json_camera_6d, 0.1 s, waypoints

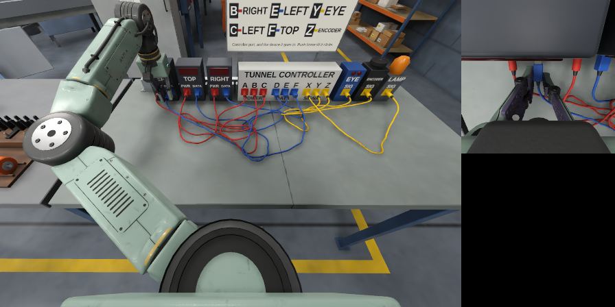R -249 -227 648, 0 51 86, 100 0 0, 16. Base. Head 0 52. Camera 428, 0 -62 -78
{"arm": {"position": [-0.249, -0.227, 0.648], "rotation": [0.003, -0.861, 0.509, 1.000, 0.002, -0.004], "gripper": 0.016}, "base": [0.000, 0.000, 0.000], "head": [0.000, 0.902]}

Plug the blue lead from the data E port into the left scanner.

{"arm": {"position": [-0.249, -0.243, 0.661], "rotation": [-0.011, -0.860, 0.511, 1.000, -0.009, 0.006], "gripper": 0.000}, "base": [0.000, 0.000, 0.000], "head": [0.010, 0.894]}
